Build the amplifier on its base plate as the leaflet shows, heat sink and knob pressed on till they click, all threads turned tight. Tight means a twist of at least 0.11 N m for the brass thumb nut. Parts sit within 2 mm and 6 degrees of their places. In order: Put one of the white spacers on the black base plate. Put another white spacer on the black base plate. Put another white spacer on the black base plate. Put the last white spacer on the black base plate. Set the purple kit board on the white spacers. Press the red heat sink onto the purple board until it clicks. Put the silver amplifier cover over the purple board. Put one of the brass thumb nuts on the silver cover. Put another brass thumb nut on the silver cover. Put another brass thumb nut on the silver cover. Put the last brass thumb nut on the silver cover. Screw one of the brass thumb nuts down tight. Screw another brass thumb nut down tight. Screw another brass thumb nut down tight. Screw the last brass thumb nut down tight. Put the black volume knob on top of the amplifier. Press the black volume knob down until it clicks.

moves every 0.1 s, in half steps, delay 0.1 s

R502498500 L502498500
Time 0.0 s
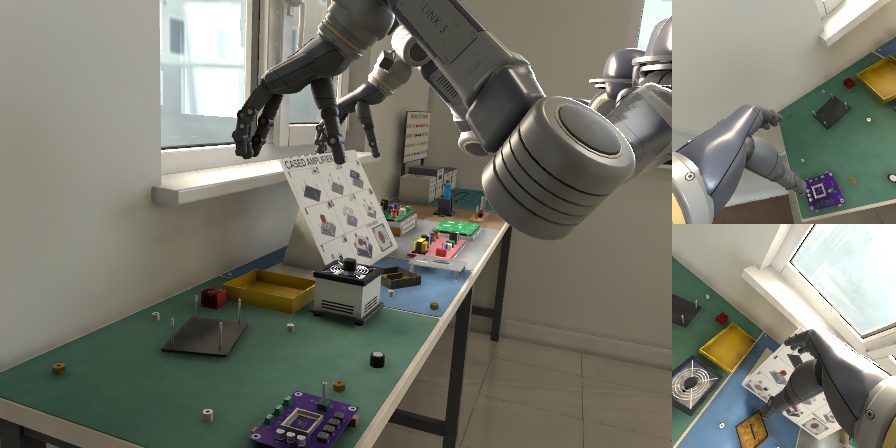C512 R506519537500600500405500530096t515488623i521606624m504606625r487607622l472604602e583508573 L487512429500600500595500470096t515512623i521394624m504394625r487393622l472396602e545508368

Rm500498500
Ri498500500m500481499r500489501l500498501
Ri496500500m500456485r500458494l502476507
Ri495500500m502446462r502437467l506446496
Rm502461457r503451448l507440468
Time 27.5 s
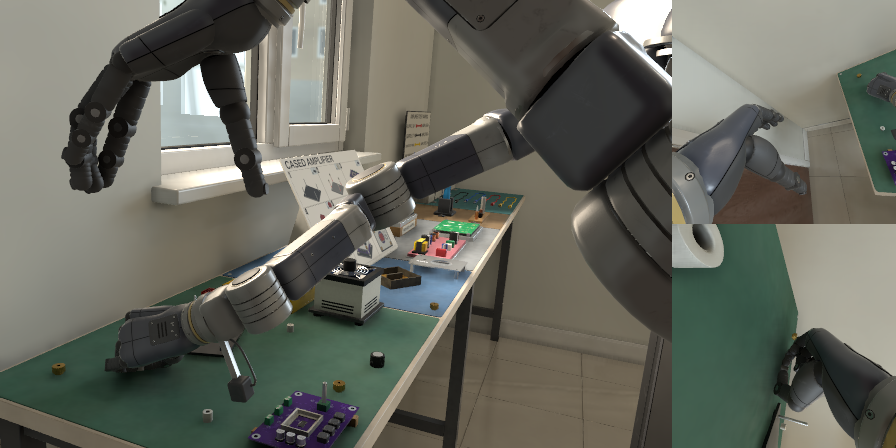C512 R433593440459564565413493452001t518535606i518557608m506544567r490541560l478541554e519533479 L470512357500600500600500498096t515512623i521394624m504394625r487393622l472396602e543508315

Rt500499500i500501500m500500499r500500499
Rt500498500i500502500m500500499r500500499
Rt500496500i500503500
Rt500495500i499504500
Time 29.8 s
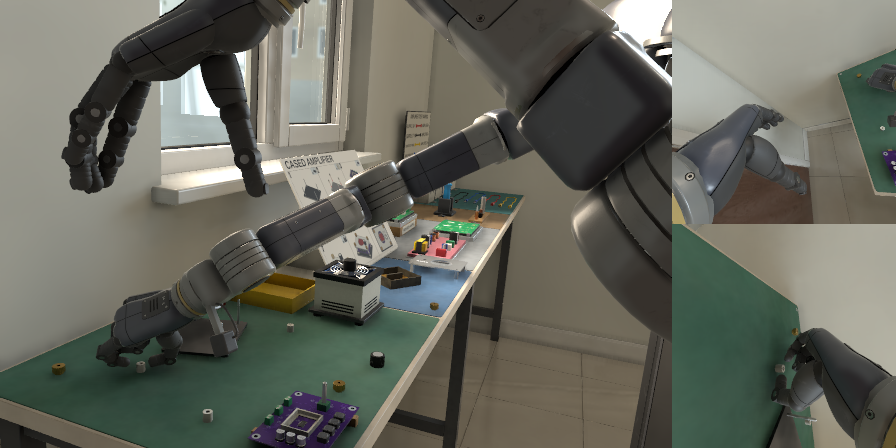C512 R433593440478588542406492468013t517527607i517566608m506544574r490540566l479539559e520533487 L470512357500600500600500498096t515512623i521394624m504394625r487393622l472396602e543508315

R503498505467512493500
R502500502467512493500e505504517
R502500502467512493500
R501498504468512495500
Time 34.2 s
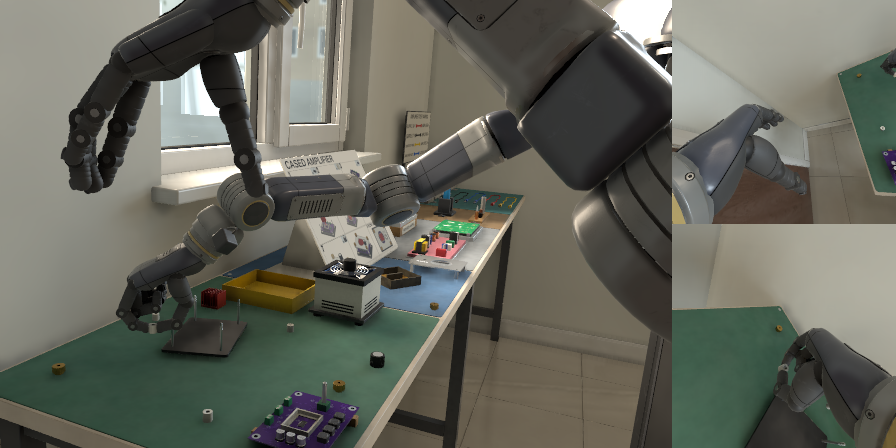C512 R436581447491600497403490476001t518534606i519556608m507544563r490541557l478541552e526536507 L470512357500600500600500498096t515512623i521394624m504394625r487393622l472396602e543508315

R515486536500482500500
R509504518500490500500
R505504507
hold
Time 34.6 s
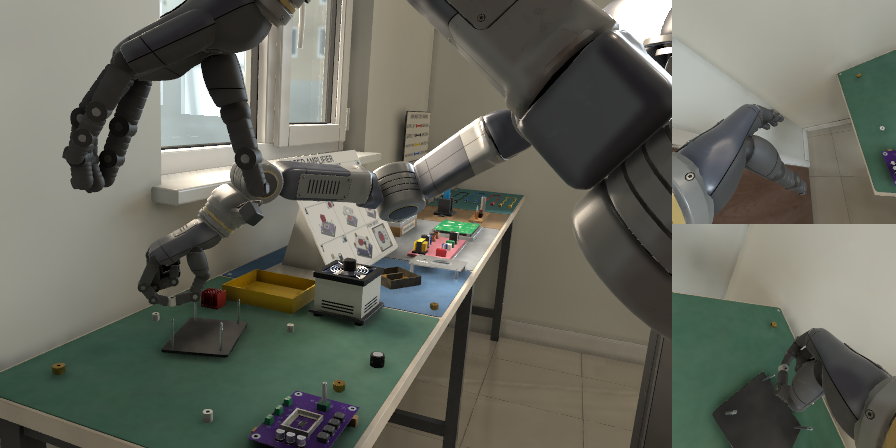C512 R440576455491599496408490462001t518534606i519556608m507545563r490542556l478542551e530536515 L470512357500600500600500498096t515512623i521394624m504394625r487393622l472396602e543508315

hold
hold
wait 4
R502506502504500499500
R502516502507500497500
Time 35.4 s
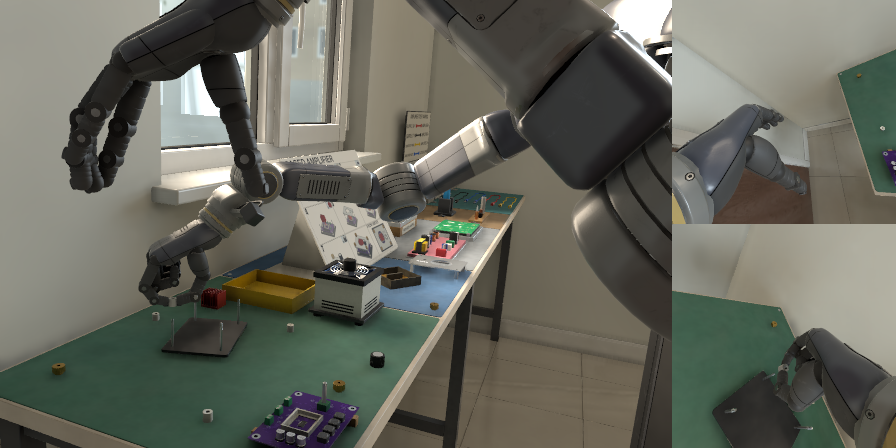C512 R440577456491600497408491462001t518534606i519556608m507545563r490542556l478542551e530536515 L470512357500600500600500498096t515512623i521394624m504394625r487393622l472396602e543508315

R502522502505500497500
R502524502
R502520500
R502518500
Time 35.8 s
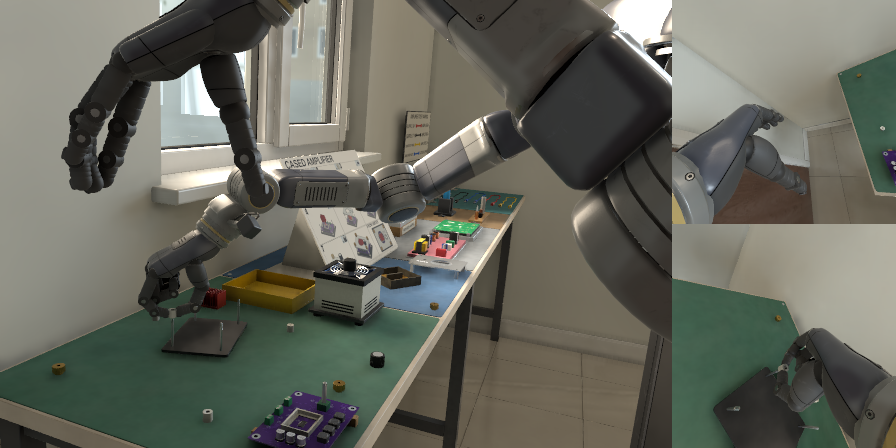C512 R439582456493600500408493461001t518534606i519556608m507545563r490542556l478542551e530537514 L470512357500600500600500498096t515512623i521394624m504394625r487393622l472396602e543508315

R504528501
R504540501
R502542500
R502538500e502506492
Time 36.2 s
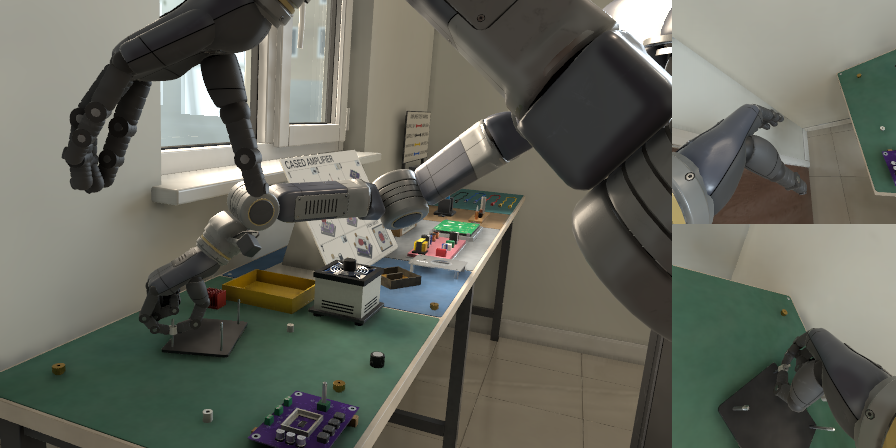C512 R440590456493600500408493461001t518534606i519556608m507545563r490542556l478542551e532540512 L470512357500600500600500498096t515512623i521394624m504394625r487393622l472396602e543508315

R502522502
hold
hold
Rt500504498i501495497r500501500
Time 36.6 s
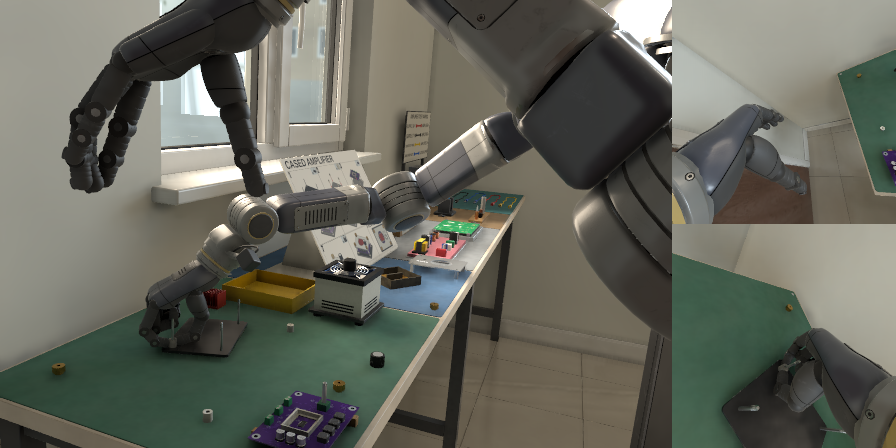C512 R440593456493600500408493461001t518534606i519556608m507545563r490542556l478542551e532540512 L470512357500600500600500498096t515512623i521394624m504394625r487393622l472396602e543508315

Rt500501499i500498499
Rt500499500i500501500r500499500
Rt500498500i500502500r500499500
Rt500496501i500503500
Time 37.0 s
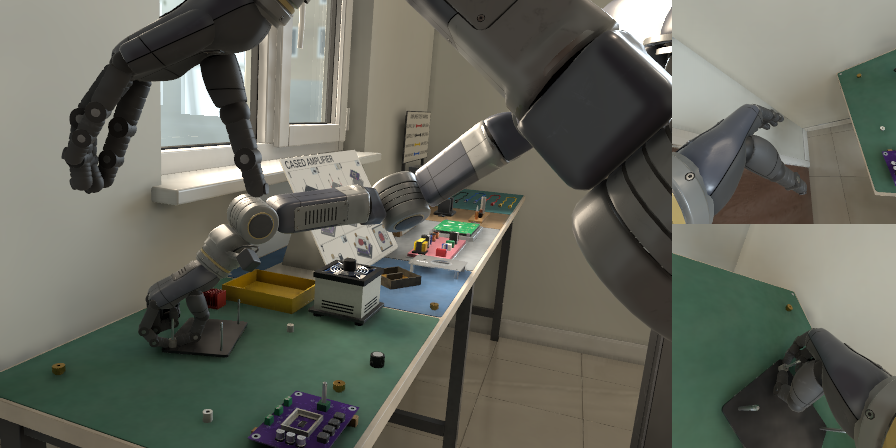C512 R440593456493600500408493461003t518533606i519558608m507545563r490541556l478542551e532540512 L470512357500600500600500498096t515512623i521394624m504394625r487393622l472396602e543508315

Rt500495501i500504500
Rt500494501i499507500m500499505r500499502l500498504
Rt499495501m500499506r500499506l500499503
Rt499496500i499503500m500500506r500499505l501498505
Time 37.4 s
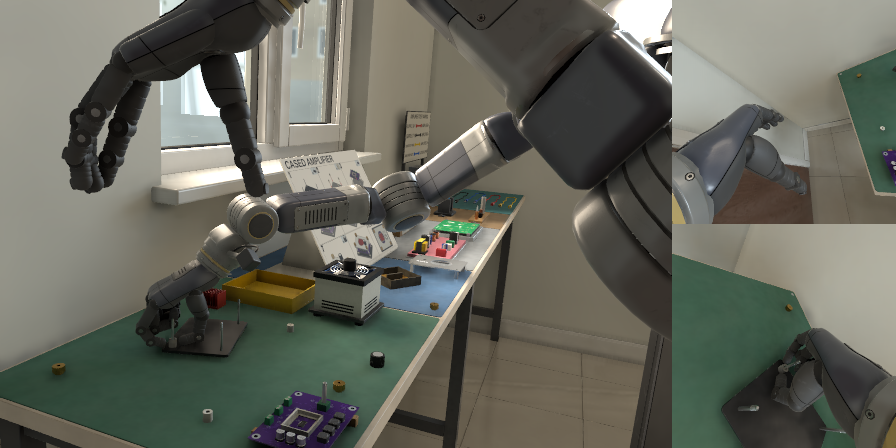C512 R440593456493600500408493461012t518527607i518564608m507544567r490540559l478541554e532540512 L470512357500600500600500498096t515512623i521394624m504394625r487393622l472396602e543508315

Rm500500506l500500503
Rm500500505r500500502l500500503
Rr500500502l500500502
R502496500m500500502r500500502
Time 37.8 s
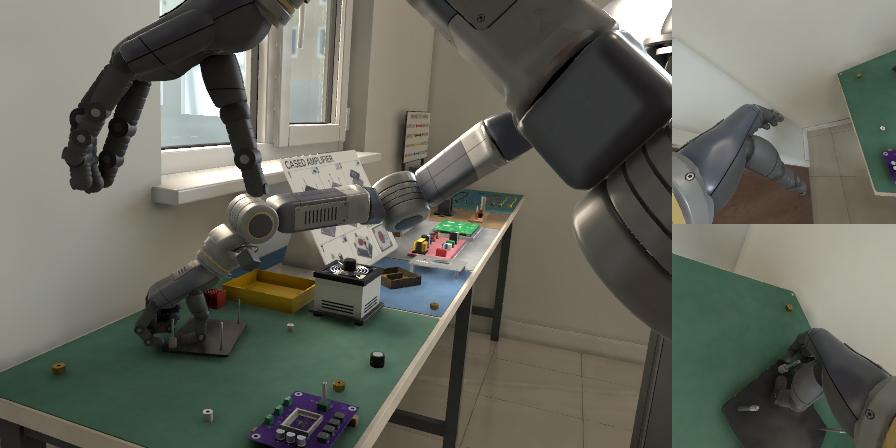C512 R440593456493600500408493461014t517526606i518565608m507544573r490540563l478540557e532540512 L470512357500600500600500498096t515512623i521394624m504394625r487393622l472396602e543508315

R502478500t500500501r500500502l501500501
R502458500t500502500r500500502l501500501
R501440506t500503500r500500502
R497434514l500499501
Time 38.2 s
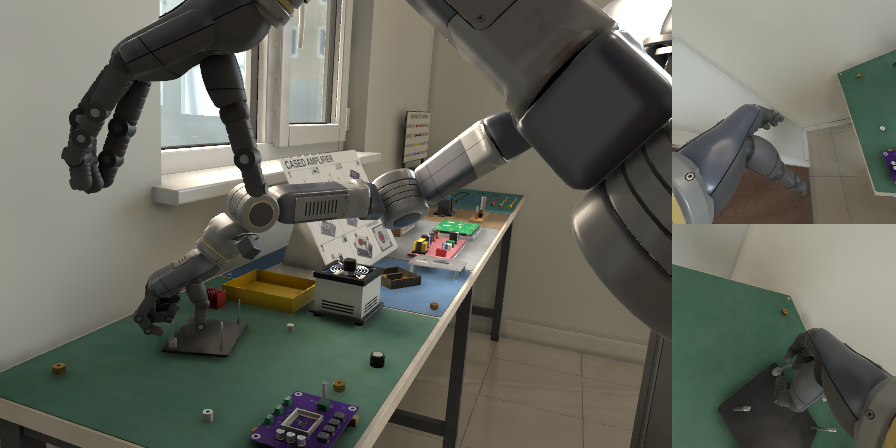C512 R439585456492600500408493462012t517527607i518565608m507544574r490540565l479540559e531538513 L470512357500600500600500498096t515512623i521394624m504394625r487393622l472396602e543508315

R481454543t500502500
R464484576498500502500e494478519
R454502593496500501500
R454512593496500501500
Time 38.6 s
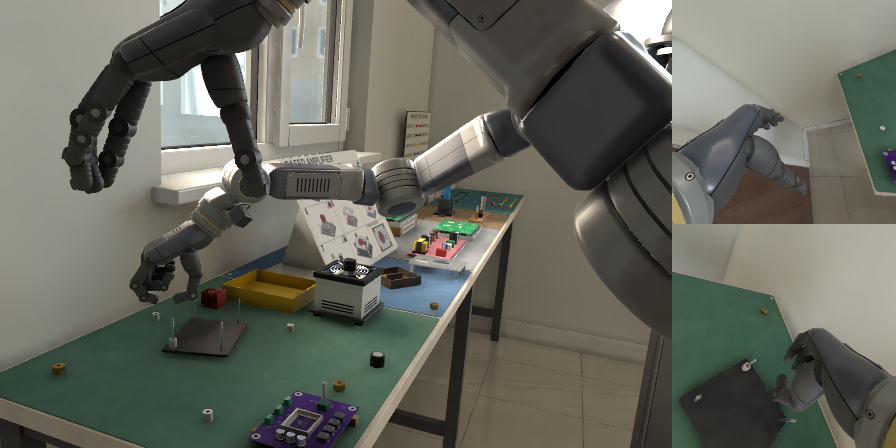C512 R432580470492600498408492462011t517529607i518565608m507544574r490540566l478539560e530533517 L470512357500600500600500498096t515512623i521394624m504394625r487393622l472396602e543508315

R460526584
R469536569497500504500
R481536541
R494534517
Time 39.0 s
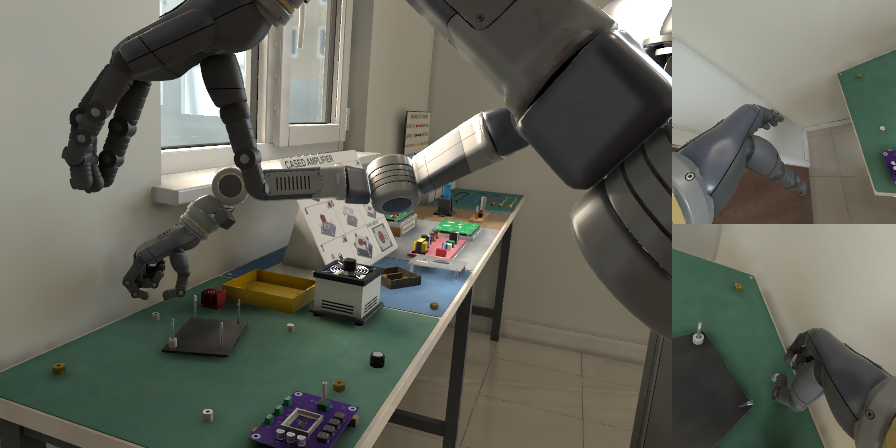C512 R424587485491600496408490462011t517529607i518565608m507544574r490540566l478539560e528533515 L470512358500600500600500498096t515512623i521394624m504394625r487393622l472396602e543508315

R501518506
R502504500
hold
hold
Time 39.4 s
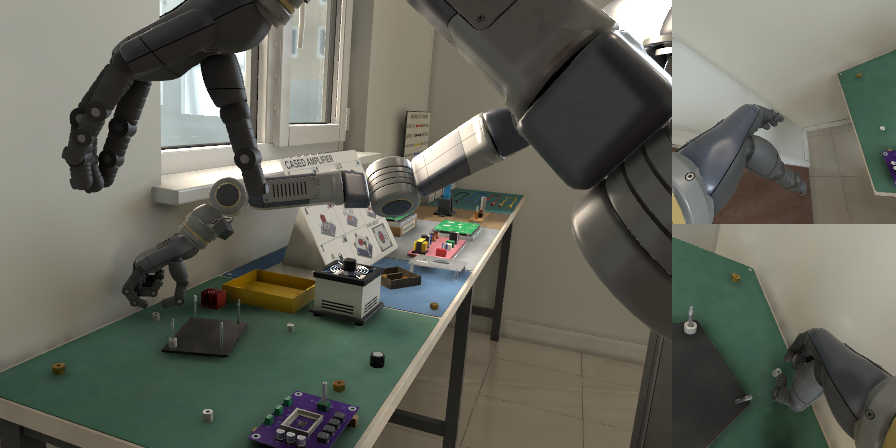C512 R424589486491599496408490462011t517529607i518565608m507544574r490540566l478539560e528534514 L470512357500600500600500498096t515512623i521394624m504394625r487393622l472396602e543508315

hold
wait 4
R504510503
R502520502500500498500
R502524502
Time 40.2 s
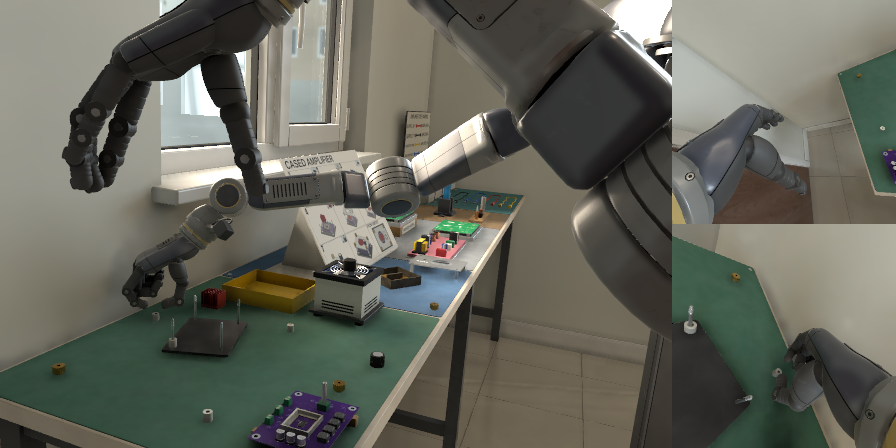C512 R424590486491599496408490462011t517529607i518565608m507544574r490540566l478539560e528534513 L470512357500600500600500498096t515512623i521394624m504394625r487393622l472396602e543508315

R502520500
R504512499
R504502501
hold
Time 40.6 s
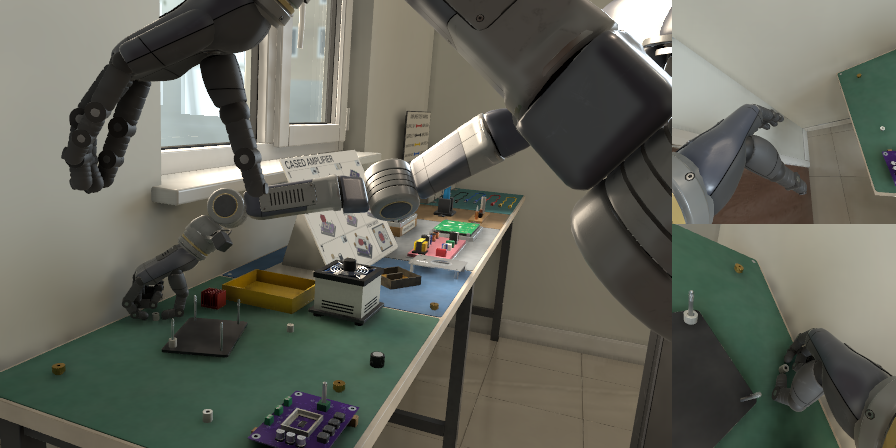C512 R424595486492600496408491462010t517529606i518565608m507544574r490540566l478539560e527535511 L470512357500600500600500498096t515512623i521394624m504394625r487393622l472396602e543508315

hold
Rt500504500i500495500
hold
Ri501495500
Ri501495500
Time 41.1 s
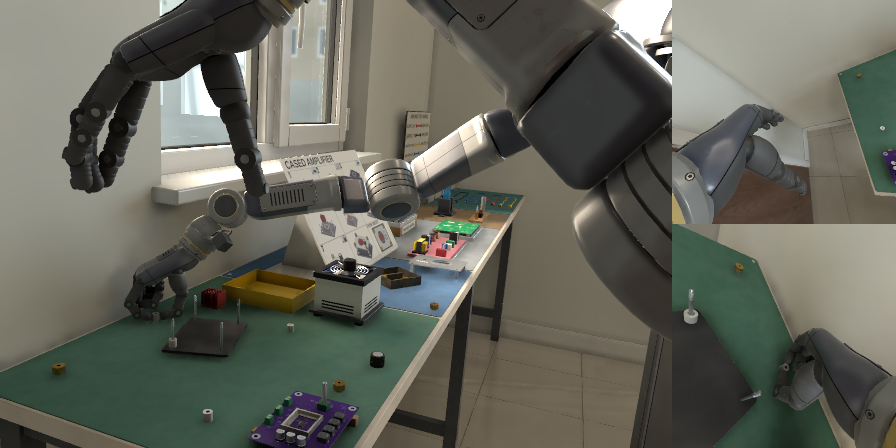C512 R424595486492600497408491462005t517533606i518561608m507544574r490540566l478539560e527535511 L470512357500600500600500498096t515512623i521394624m504394625r487393622l472396602e543508315

Rt500502500i500495500
Rt500502500i500495500
Rt500499500i500499499
Rt501502498i501497497m500500498r500500499l501500499
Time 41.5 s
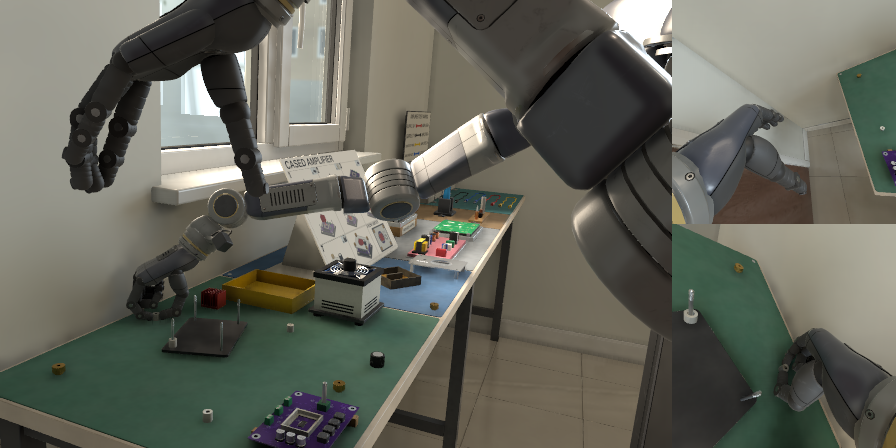C512 R424595486492600496408491462002t517533607i518557609m507544574r490540566l478539560e527535511 L470512357500600500600500498096t515512623i521394624m504394625r487393622l472396602e543508315

Rt501505497i501495496m500500497r500500497l501500497
Rm500500497
Rt500505498i501494498m500500497r500500497l501500497
Rm500500497r500500497
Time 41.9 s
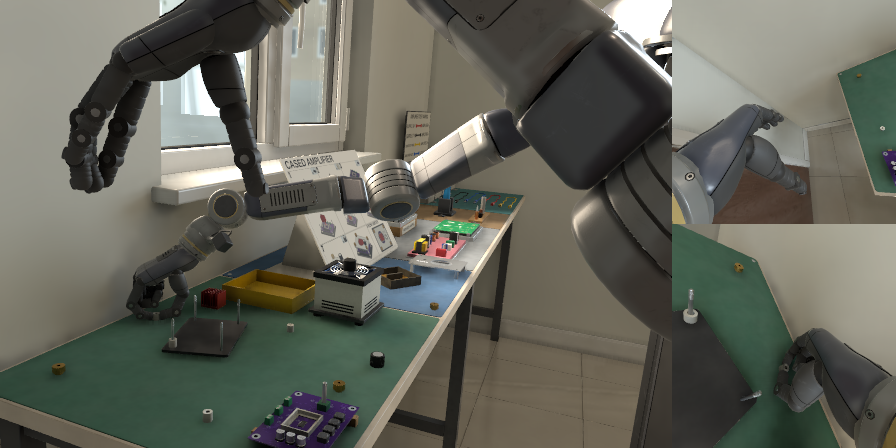C512 R424595486492600496408491462001t518534606i519556607m507544571r490540563l479539557e527535511 L470512357500600500600500498096t515512623i521394624m504394625r487393622l472396602e543508315

Rm500500497r500500497l500500498
Rt501506497i501494497m500500497r500500497l500500498
hold
R502488500m500500497r500501497l500501498
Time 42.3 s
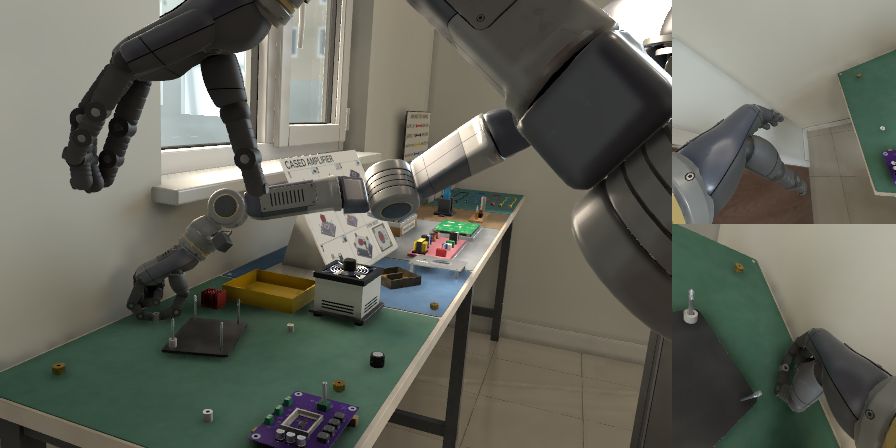C512 R424595486492600496408491462001t517534606i519556608m507544567r490540560l479539554e527535511 L470512357500600500600500498096t515512623i521394624m504394625r487393622l472396602e543508315

R502470500
R509450494m500500497l500501498e505486524
R522432482e511486535
R537430469m500501498r500501499l500501499
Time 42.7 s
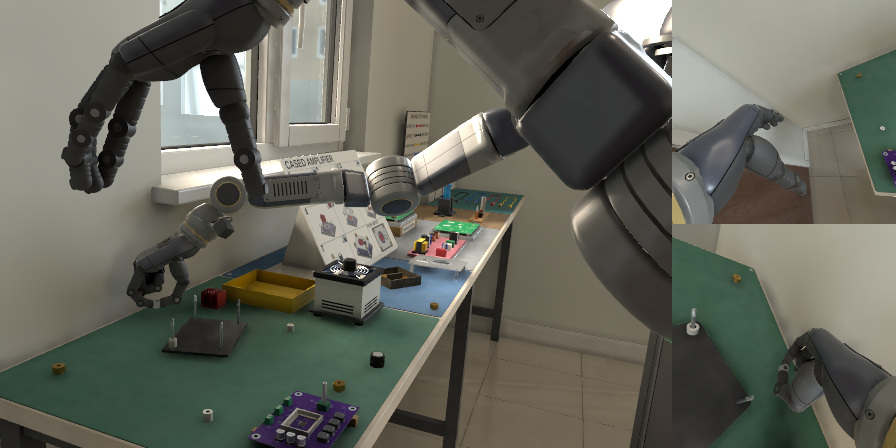C512 R426585484491600496408491462000t518534606i519556608m507544564r490540557l479540552e529533517 L470512357500600500600500498096t515512623i521394624m504394625r487393622l472396602e543508315

R552440454
R563456444500500500500
R568472437r499502499l500501500
R571484433
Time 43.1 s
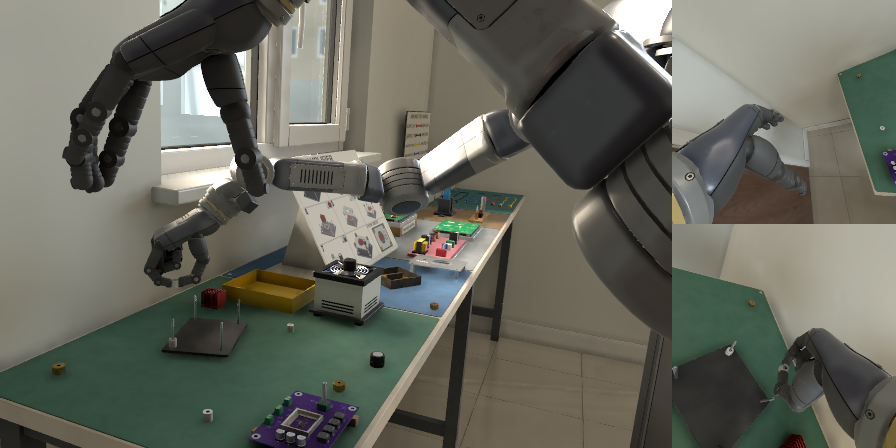C512 R439575472491600497408490462001t518534606i519556608m507545562r490542556l478541551e535536522 L470512357500600500600500498096t515512623i521394624m504394625r487393622l472396602e543508315

R573492431e520520502
R571496435e516518499
R564500440e512520492
R551508453e510520490
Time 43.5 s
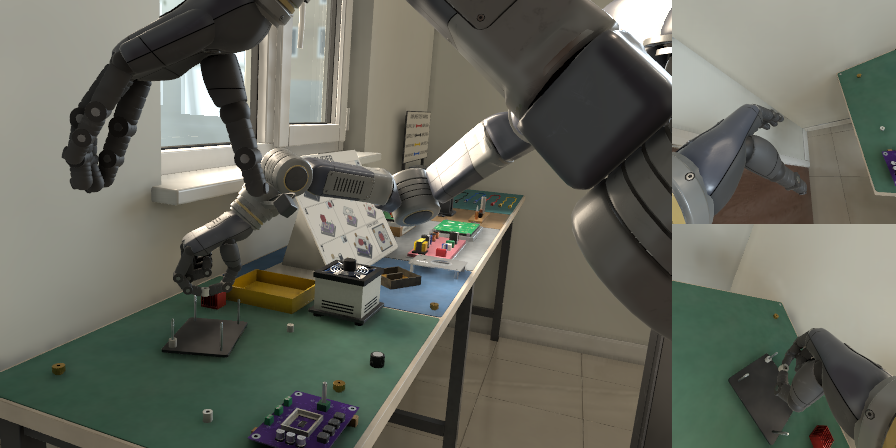C512 R454574458491600497408490462001t518534606i519556608m507545562r490543556l478542551e540541522 L470512357500600500600500498096t515512623i521394624m504394625r487393622l472396602e543508315

R532516472
R517514487
R507506495
hold
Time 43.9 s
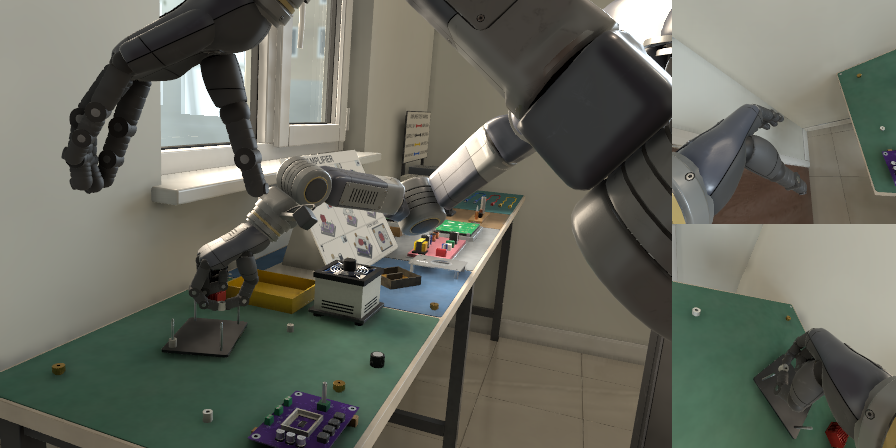C512 R459577454491600497408491462001t518534606i519556608m507545562r490543556l478542551e541544521 L470512357500600500600500498096t515512623i521394624m504394625r487393622l472396602e543508315

hold
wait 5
R504510503502500498500
R503522505504500499500
R504524503
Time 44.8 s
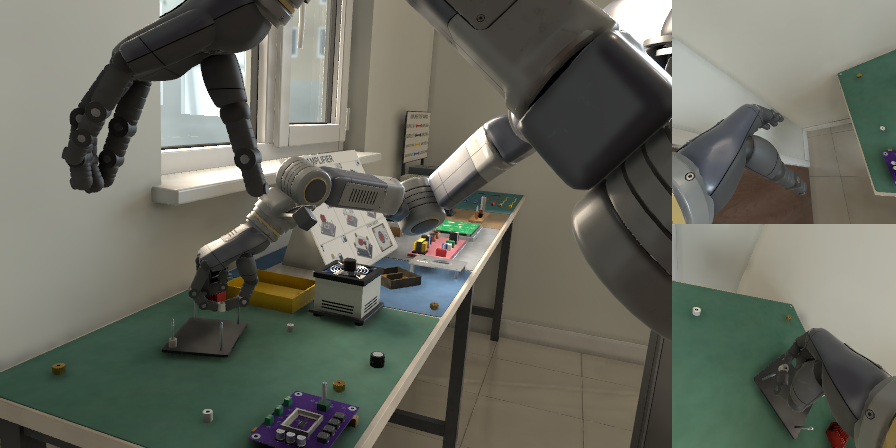C512 R459578454492600498408492462001t518534606i519556608m507545562r490543556l478542551e541544521 L470512357500600500600500498096t515512623i521394624m504394625r487393622l472396602e543508315

R502520502
R502518500
R502518500
R502528500
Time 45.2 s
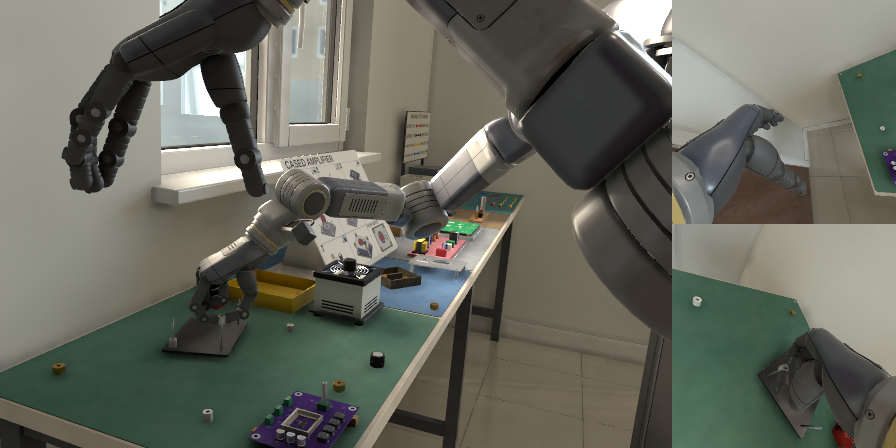C512 R459583454492600498408492462001t518534606i519556608m507545562r490543556l478542551e543546520 L470512357500600500600500498096t515512623i521394624m504394625r487393622l472396602e543508315

R502538502
R502540500e507508495
R502536500
R502522500
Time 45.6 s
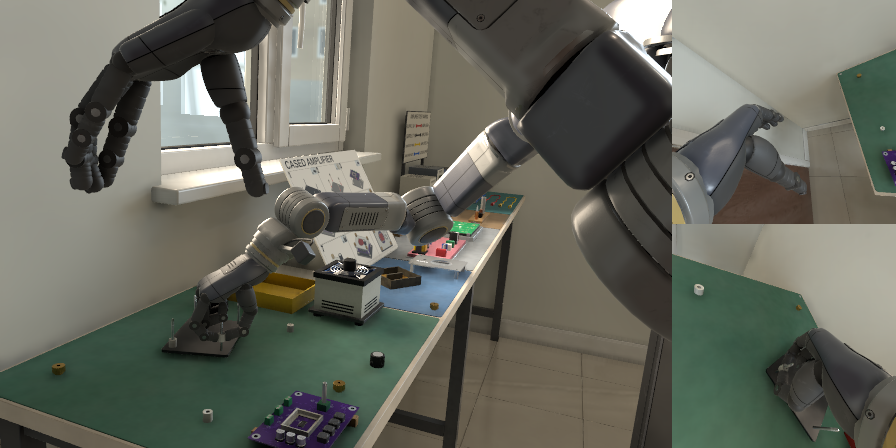C512 R459590454492600499408492462001t518534606i519556608m507545562r490543556l478542551e544548519 L470512357500600500600500498096t515512623i521394624m504394625r487393622l472396602e543508315

hold
Rt500505498
hold
Rt500504498i501495497
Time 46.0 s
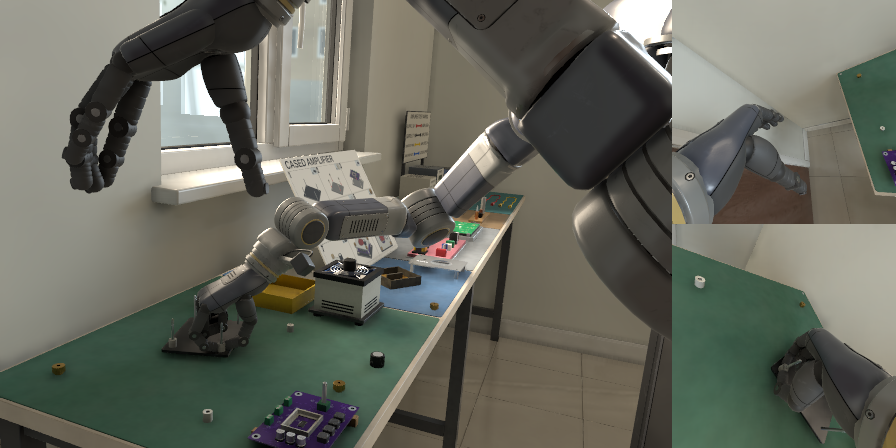C512 R459593454492600499408492462001t517535606i519556608m507545562r490543556l478542551e545548518 L470512357500600500600500498096t515512623i521394624m504394625r487393622l472396602e543508315

Rt500501499i500498499
Rt500499500i500501500
Rt501498500i500502500
Rt501496501i500503500
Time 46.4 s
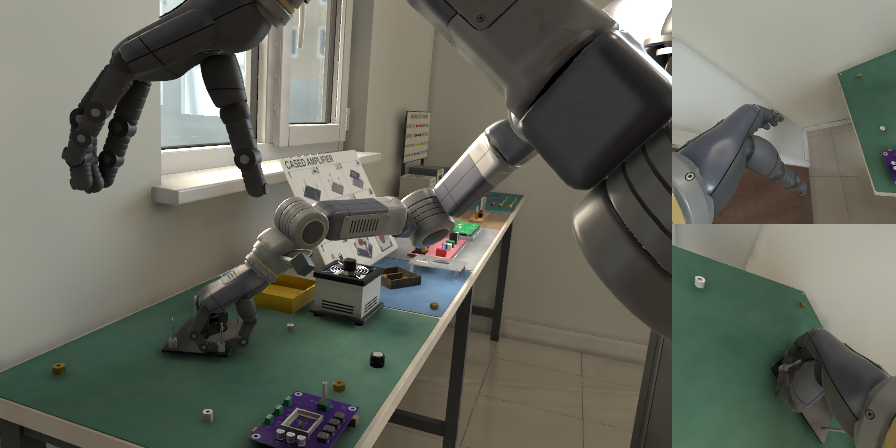C512 R459593454492600499408492462002t517534606i518557608m507545562r490543556l478542551e545548518 L470512357500600500600500498096t515512623i521394624m504394625r487393622l472396602e543508315

Rt500495501i499504500
Rt499493500i499507499m500499505r500498504l501498503
Rt499494500m500499506r500499504l500499503
Rt500495500i500503500m499500507r500498507l500499504
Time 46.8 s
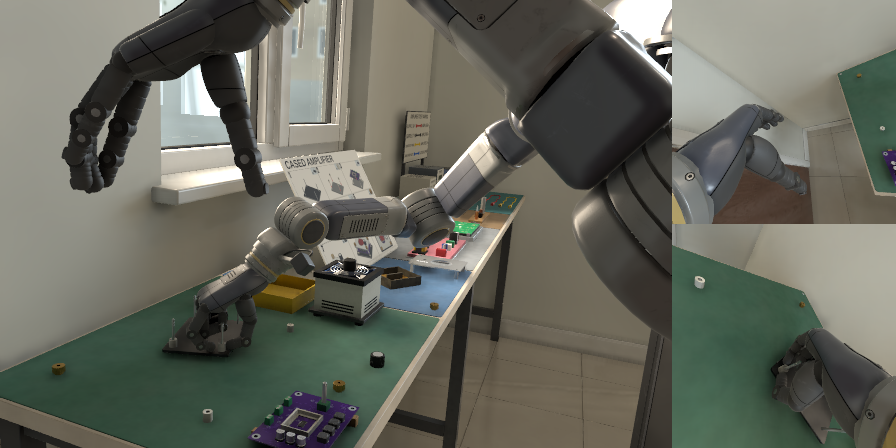C512 R459593454492600498408492462011t517528606i518563608m507544565r490541558l478541553e545548518 L470512357500600500600500498096t515512623i521394624m504394625r487393622l472396602e543508315

Rm499500506
Rm500500505r500500503
Rt500500501r500500502l500500502
Rm500500502r500500502
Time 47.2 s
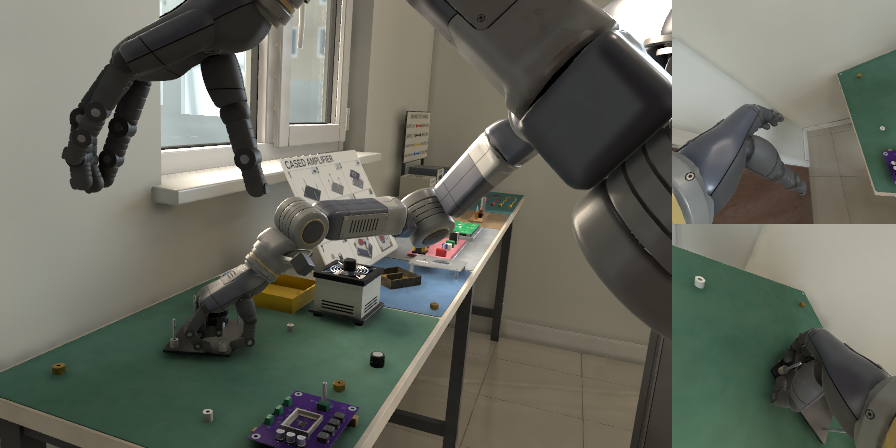C512 R459593454492600499408492462015t517525606i518565608m506544573r490541564l478540556e545548518 L470512357500600500600500498096t515512623i521394624m504394625r487393622l472396602e543508315

Rt500501501r500500502
R502500502l501500501
Rt500501501
hold
Rl500499501
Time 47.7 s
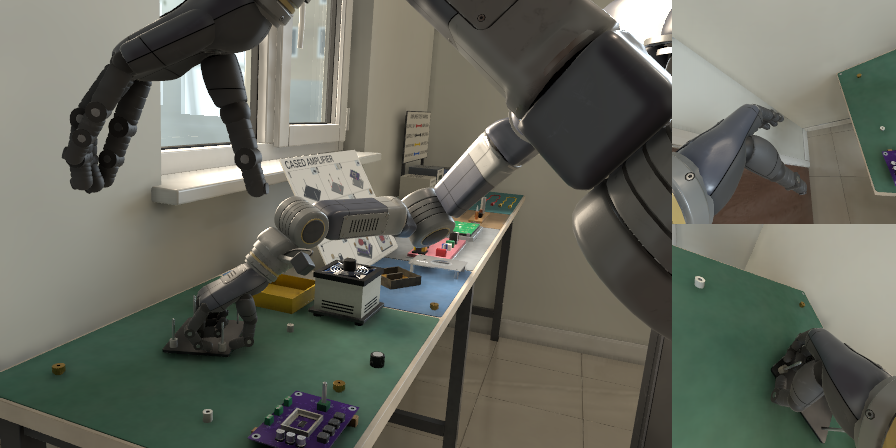C512 R459593454492600499408492462013t517527607i518565608m506544574r490541566l478540558e545548518 L470512357500600500600500498096t515512623i521394624m504394625r487393622l472396602e543508315

R502498500
R502482500
R502462500
R504444503500502500500t500502499l501500501
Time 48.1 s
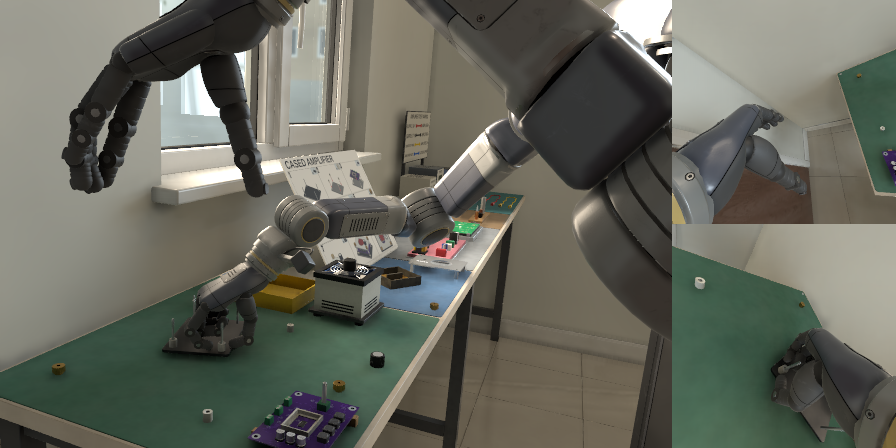C512 R459590454492600499408492462013t517527607i518565608m506544574r490540566l478539559e544547519 L470512357500600500600500498096t515512623i521394624m504394625r487393622l472396602e543508315

R507438506500504500500
R519450518500516500500e501492513
R532472531498528500500
R539492539498532500500
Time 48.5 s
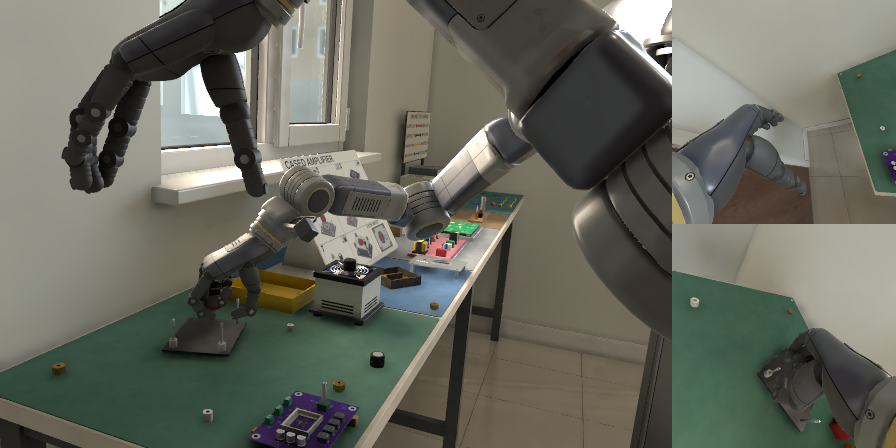C512 R461579457492600499405492470011t517529606i518565608m506544574r490541566l479539560e546547521 L470512357500600500600500498096t515512623i521394624m504394625r487393622l472396602e543508315

R541504539500532500500
R539508539500534500500
R539508539500534500500
R541508539500532500500e540524494
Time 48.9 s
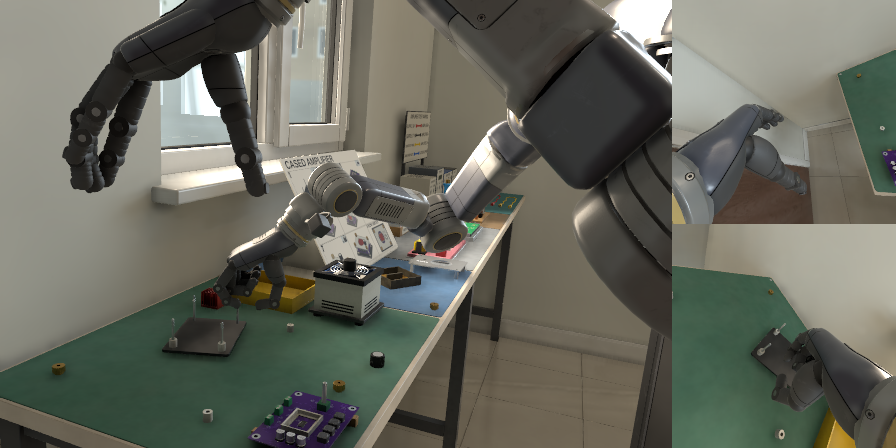C512 R470580466491600500400491496011t517529606i518565608m506544574r490541566l479539560e556554520 L470512357500600500600500498096t515512623i521394624m504394625r487393622l472396602e543508315

R539508539500532500500e540522492
R539510539500534500500e539522488
R539512539500534500500
R537518536502530500500
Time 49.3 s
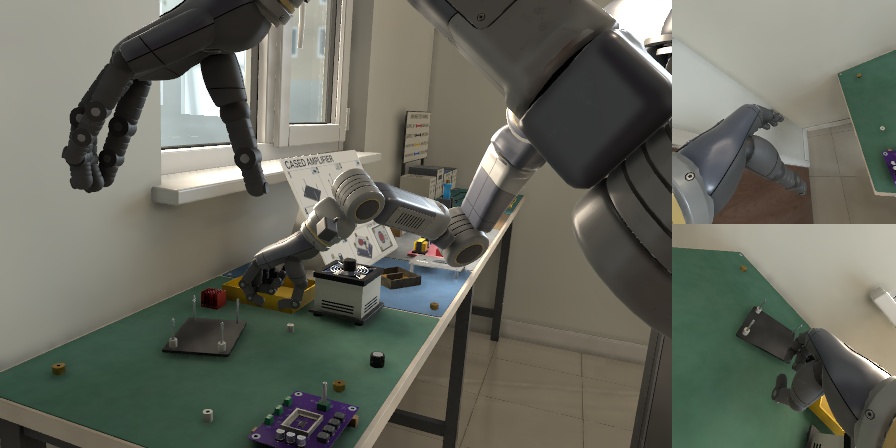C512 R478582475491600502403491521011t517529606i518565608m506544574r490541566l479539560e566559518 L470512357500600500600500498096t515512623i521394624m504394625r487393622l472396602e543508315

R532526531502526500500
R522530521500518500500
R512528511500510500500
R505518505
